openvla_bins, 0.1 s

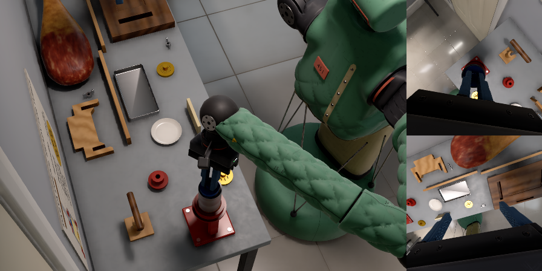R -249 -427 1519, -1 51 86, -26 -83 49, 110. L 15 116 1310, -10 78 62, -84 -40 37, 14. Camera 1439, 1 -51 -86

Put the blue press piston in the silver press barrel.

128 128 128 128 128 128 255 128 128 128 129 125 130 0
